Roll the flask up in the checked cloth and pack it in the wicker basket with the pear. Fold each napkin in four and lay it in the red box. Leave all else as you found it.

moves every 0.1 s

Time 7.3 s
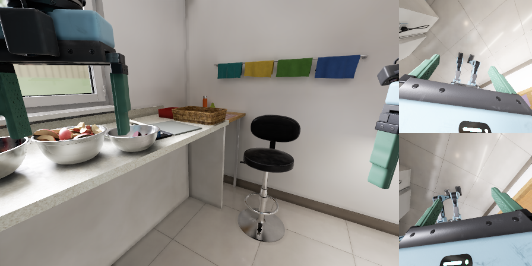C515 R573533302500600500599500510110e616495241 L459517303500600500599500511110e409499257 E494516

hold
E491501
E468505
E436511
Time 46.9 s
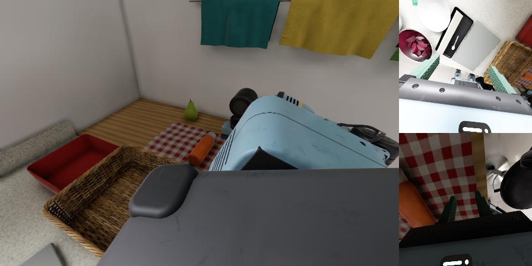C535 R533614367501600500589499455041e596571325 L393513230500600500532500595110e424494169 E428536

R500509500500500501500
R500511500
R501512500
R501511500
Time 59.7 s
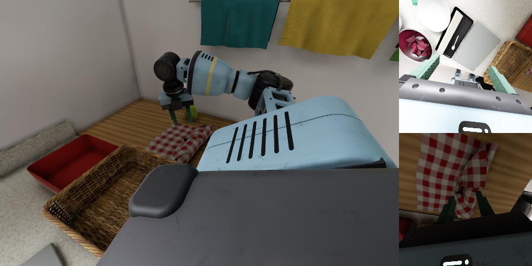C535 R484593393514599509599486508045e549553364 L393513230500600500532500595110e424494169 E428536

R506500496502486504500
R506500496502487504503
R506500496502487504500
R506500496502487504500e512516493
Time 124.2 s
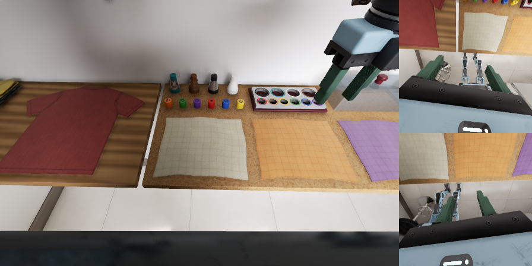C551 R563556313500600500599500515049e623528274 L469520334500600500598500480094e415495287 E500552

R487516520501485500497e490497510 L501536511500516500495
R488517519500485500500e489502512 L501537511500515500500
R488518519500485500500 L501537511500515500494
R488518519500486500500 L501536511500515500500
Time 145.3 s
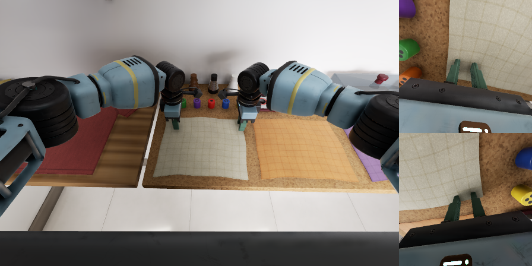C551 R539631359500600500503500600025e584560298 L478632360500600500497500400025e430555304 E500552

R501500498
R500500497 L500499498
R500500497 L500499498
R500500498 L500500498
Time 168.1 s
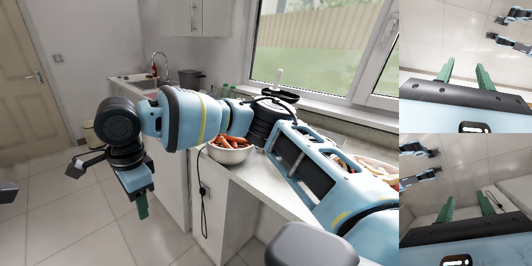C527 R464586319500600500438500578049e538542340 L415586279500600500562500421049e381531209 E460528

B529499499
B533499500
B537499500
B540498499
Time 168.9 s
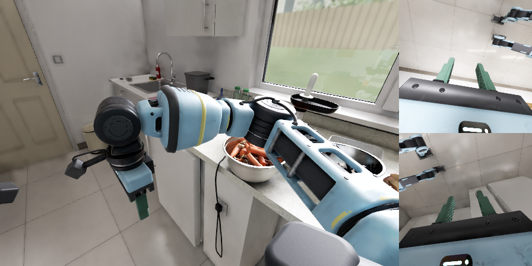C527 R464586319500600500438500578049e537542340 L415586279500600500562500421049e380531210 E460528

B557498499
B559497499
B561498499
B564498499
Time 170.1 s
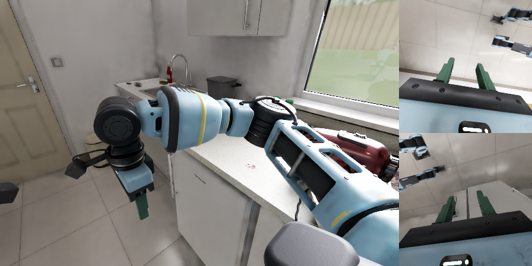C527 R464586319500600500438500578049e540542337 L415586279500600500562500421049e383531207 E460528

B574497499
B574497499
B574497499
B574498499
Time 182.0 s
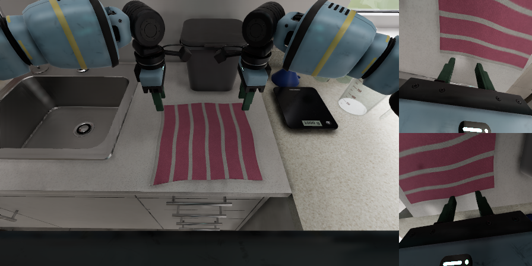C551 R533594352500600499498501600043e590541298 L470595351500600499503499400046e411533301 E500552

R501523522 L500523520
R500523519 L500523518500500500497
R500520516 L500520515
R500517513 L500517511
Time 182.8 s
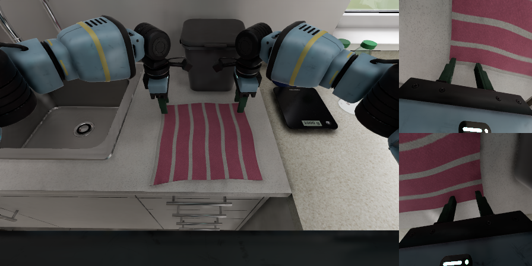C551 R534607362500600500498500600043e581548301 L470607360500600500503500400042e419541303 E500552

L500500500
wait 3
R501500500
hold
hold
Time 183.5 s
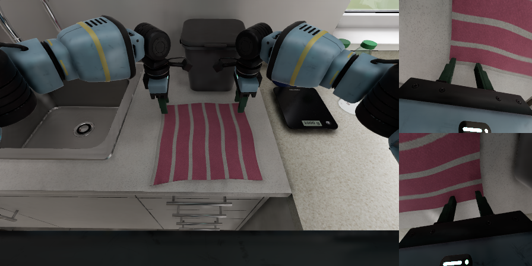C551 R534607362500600500498500600043e581548301 L470607360500600500503500400042e419541303 E500552

hold
R500502501 L500502501
R500504502 L500505501
R500507503 L501509502
R500509504 L501510503
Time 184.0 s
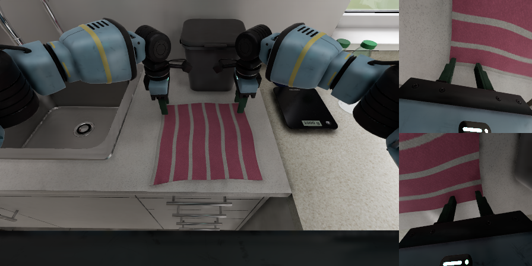C551 R534608362500600500498500600043e580549301 L471609360500600500503500400042e420543304 E500552

R500510505 L501511503
R500509505 L501510503e504502501
R500508504 L501509503
R500507503 L501506502
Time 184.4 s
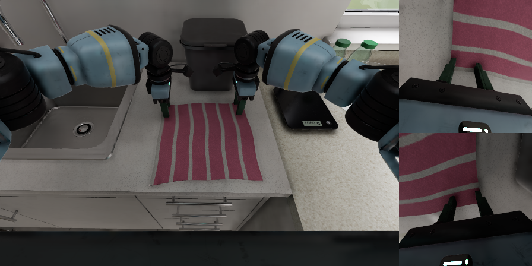C551 R534612364500600500498500600043e578551301 L471613361500600499503499400042e422544304 E500552

R500504502 L501504502
R500502501 L500503501
R500501501
hold
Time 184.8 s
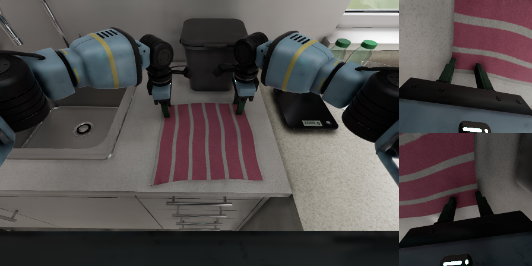C551 R534613365500600500498500600043e577552301 L471614362500600500503500400042e422545304 E500552

hold
L500501500
R500501500500499500493 L500501500500500500494
hold
R500501498500500500493 L500501499500500500488
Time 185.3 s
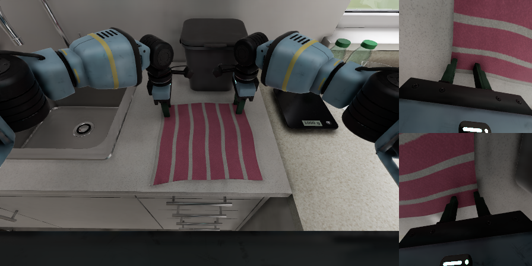C551 R534613365500600500497500600036e577552301 L471615362500600500503500400036e422545304 E500552

R500501497 L500501498
R500501497500500500495 L500501498500500500494
L500501497
R500501498499500500495 L500501498500500500494
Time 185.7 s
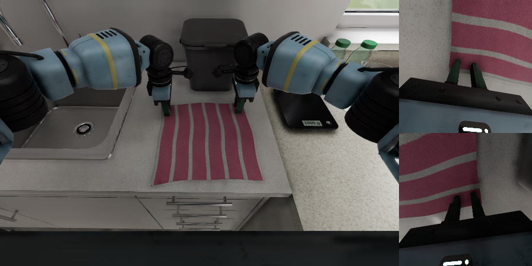C551 R534613364500600501497499600023e579552301 L471614361500600500503500400023e421545304 E500552

R500501497 L500501497
R500501498500500500493 L500501498500500500495
R501501497 L500501497
R501501497500500500488 L500501498500500500488
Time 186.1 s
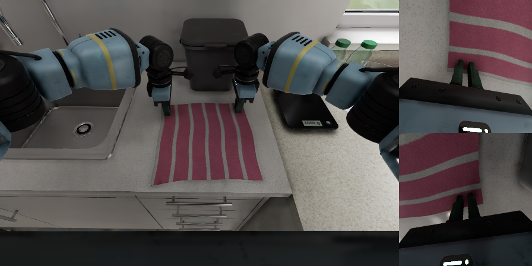C551 R534613363500600500497500600011e580552301 L471614360500600500503500400012e421545304 E500552

R501501497e501496501 L500501497
R500501498e501496500 L500501498
hold
R500501499
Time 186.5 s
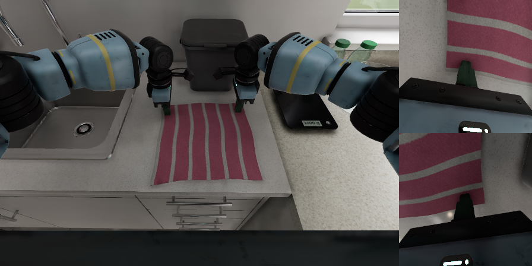C551 R534614363500600501497499600000e580551301 L471615359500600500503500400000e420545304 E500552

hold
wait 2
R503501499
R505501499
R509501499
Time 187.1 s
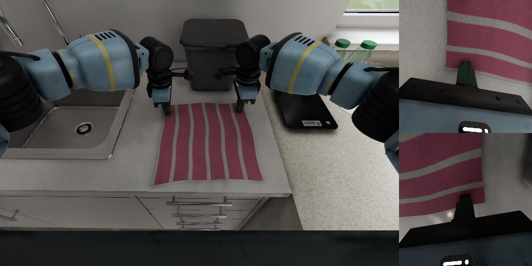C551 R535614362499600500497500600000e581551301 L471615359500600500503500400000e420545304 E500552

R511501500
R512501501
R512501500
R513501500
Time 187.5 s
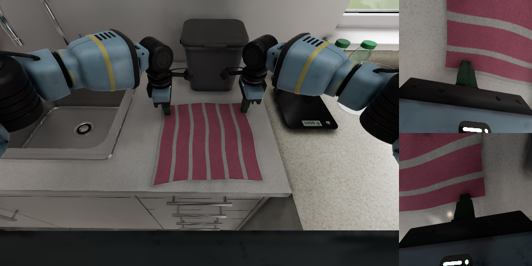C551 R540613362499600500497500600000e585551300 L471615359500600500503500400000e420545304 E500552

R514501500
R512501500
R511501500
R509501500
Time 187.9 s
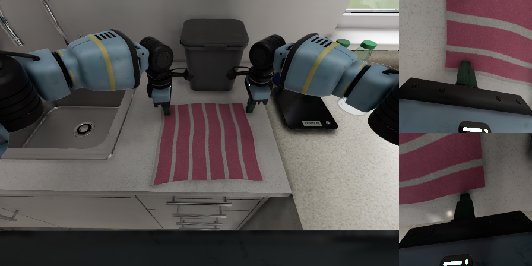C551 R544614362500600500497500600000e588551299 L471615359500600500503500400000e420545304 E500552

R507501501
R504501501
hold
hold
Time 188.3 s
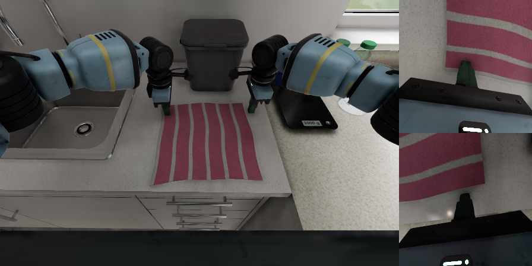C551 R546614362499600500497500600000e589551298 L471615359500600500503500400000e420545304 E500552

R500497499500500499510 L500499499500500500510
R498491498500500499525 L500495499500500500509
R494482497500500500500 L500488499
R491478494500500500516 L499482498500500500507
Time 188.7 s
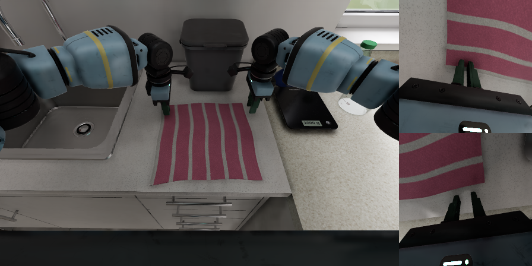C551 R545608361500600500497500600031e589550298 L471611358500600500503500400008e419543303 E500552

R487483491 L498481496
R484490489500500500510 L498482496500500500512
R480495487e497495501 L497484496
R477497485500500501510e496495502 L497485495500500500503
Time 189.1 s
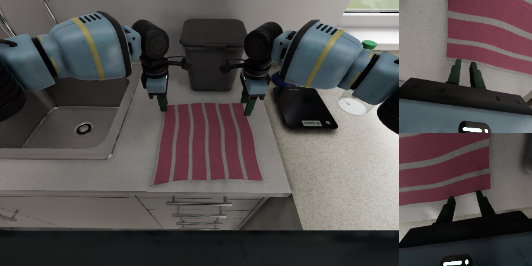C551 R537604356500600501497499600054e589547299 L470604357500600500503500400024e416539303 E500552

R474498482 L496486494
R472498480499500500510 L496487493
R471498480 L496487493
R471499480500500500511 L495488492500500500505
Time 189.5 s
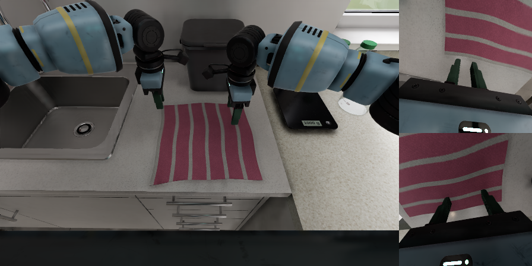C551 R524603347500600500497500600074e586546300 L468598354500600500503500400028e412536302 E500552

R472499480 L493488490e489490496
R473499482500500500510 L493488489500500500503e488489495
R477499484 L493489489
R480500485500500500506 L492489489499500500503
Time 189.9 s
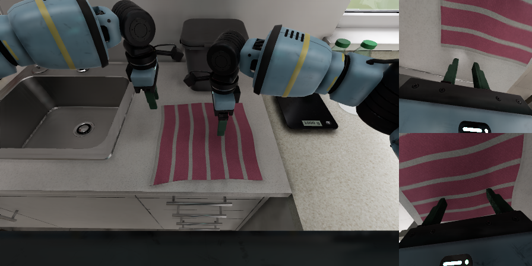C551 R514603340500600500497500600089e581546301 L466593349500600500503501400031e407532299 E500552

R484500489 L491490488
R487501491 L491491486500500500503
R490503492e494499501 L490491485
R491507493e495500501 L489491485
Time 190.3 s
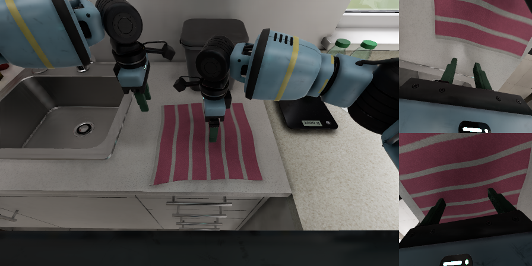C551 R508604336500600500497500600095e577547302 L461588343500600500503500400037e400530296 E500552

R492510494 L489492484
R493513495499500500503 L489494483499500500505
R494513496 L488493483
R496515497 L488495483
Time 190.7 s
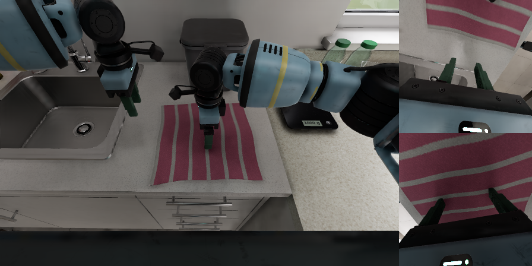C551 R505608334500600500497500600098e575549302 L456585336500600500503500400042e393528292 E500552

R497514497 L489496485
R498511499 L492497488e488497491
R499507500 L495498492e493496494
R500505500 L497499496500500500503e495498496
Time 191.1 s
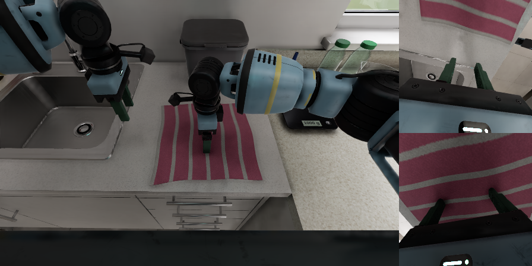C551 R504614333500600500497500600098e574552302 L452584331500600500503500400042e388527289 E500552

L498501498e497500498
hold
R501501500500500500500
hold
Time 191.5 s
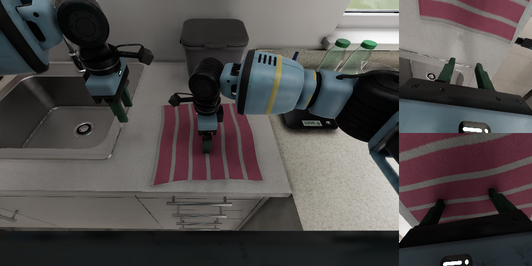C551 R504613333500600500497500600098e574552302 L452584330500600500503500400045e387527288 E500552

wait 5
R501501500500500500497
hold
hold
hold
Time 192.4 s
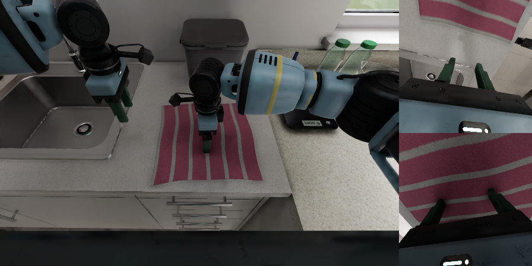C551 R504613333500600500497500600095e574552302 L452584330500600500503500400045e387527288 E500552

R500501500500500500497
hold
R500501500500500500495
hold
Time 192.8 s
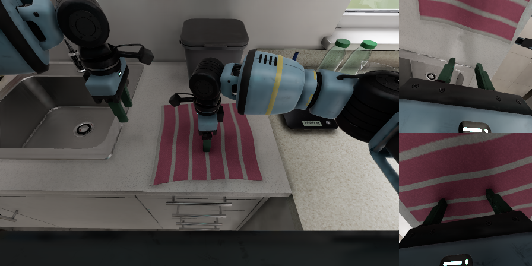C551 R504613333500600500497500600088e574552302 L452584330500600500503500400045e387527288 E500552

hold
hold
R500501500500500500497
hold
R500501500500500500496
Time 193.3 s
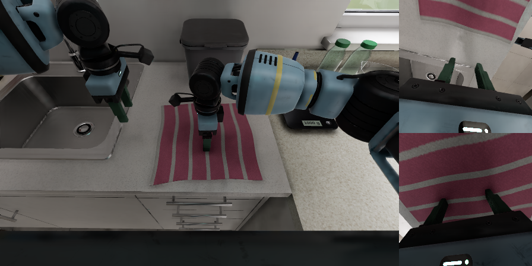C551 R504613333500600500497500600084e574552302 L452584330500600500503500400045e387527288 E500552

hold
R500501500500500500496
hold
R500501500500500500496
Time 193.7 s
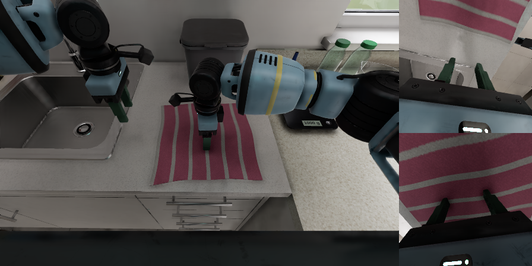C551 R504613333500600500497500600076e574552302 L452584330500600500503500400045e387527288 E500552

hold
R500501500500500500496
hold
R500501500500500500496
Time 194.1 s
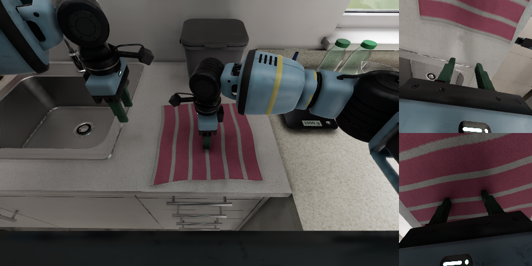C551 R504613333500600500497500600068e574552302 L452584330500600500503500400045e387527288 E500552

hold
R500501500500500500496
hold
R500501500500500500496
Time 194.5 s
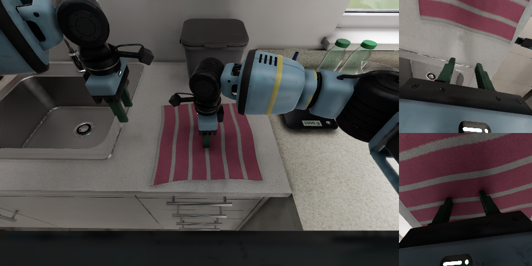C551 R504613333500600500497500600060e574552302 L452584330500600500503500400045e387527288 E500552

hold
R500501500500500500496
hold
R500501500500500500496
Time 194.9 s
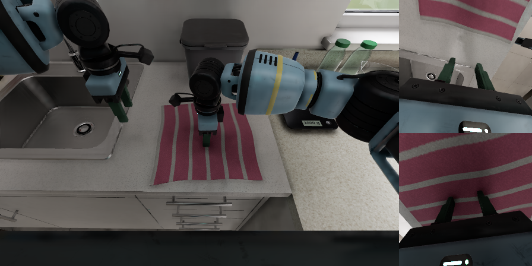C551 R504613333500600500498500600051e574552302 L452584330500600500503500400045e387527288 E500552

hold
hold
hold
R500497500 L501501499
R500492500 L503502497
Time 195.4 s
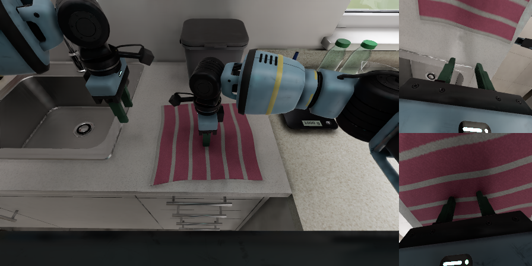C551 R504613333500600500498500600047e575552302 L452584330500600500503500400045e387527288 E500552

R501484499 L506503493
R503479498500500500503 L507505491
R504478497 L508506490
R505481497 L509506489
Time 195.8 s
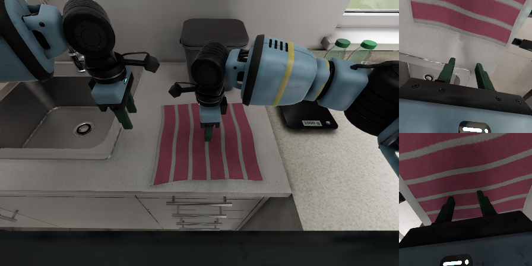C551 R505604332500600500497500600050e576548302 L455586326500600500503500400045e388528289 E500552

R508485495 L509506489
R511487493 L509506490500500500503
R513489491e515491497 L510506490
R517490489 L509506489
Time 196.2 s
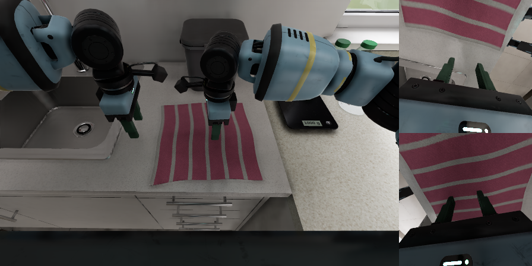C551 R510598328500600500497500600050e582544301 L459589321500600500503500400048e389528290 E500552

R521491486 L509506489
R523492484 L509506490
R527493482 L509506489
R530494480 L509506489
